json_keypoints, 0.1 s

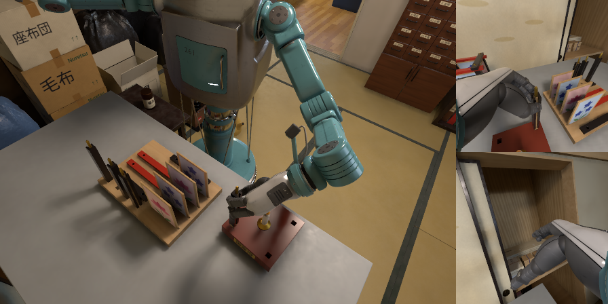R 525 -292 480, 85 26 -45, 44 -83 36, 96, tips 15 -12 123, 21 106 124, 4 106 125. L 590 342 186, -15 -61 -78, -97 25 -1, 12, tips 15 -34 124, 24 -61 125, 7 -61 124. Base. Camera 868 434 690, -59 -26 -77, -43 90 3
{"right": {"points": [422.7, -322.7, 534.4, 500.0, -244.0, 459.5, 550.6, -339.8, 500.9], "thumb": [15.0, -12.0, 123.1], "index": [21.2, 105.6, 124.2], "middle": [4.0, 106.3, 125.3]}, "left": {"points": [607.7, 415.5, 279.0, 574.4, 346.0, 185.7, 605.3, 337.9, 186.1], "thumb": [15.5, -33.7, 123.7], "index": [23.8, -60.6, 125.2], "middle": [6.9, -60.8, 124.4]}, "base": [0.0, 0.0, 0.000]}

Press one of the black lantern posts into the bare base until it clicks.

{"right": {"points": [422.7, -322.7, 534.3, 500.0, -244.1, 459.5, 550.5, -339.9, 500.9]}, "left": {"points": [607.8, 415.4, 274.4, 580.2, 344.4, 181.2, 599.6, 339.4, 181.4], "thumb": [17.5, -57.1, 113.9], "index": [22.0, -48.9, 120.5], "middle": [5.4, -50.1, 119.3]}}
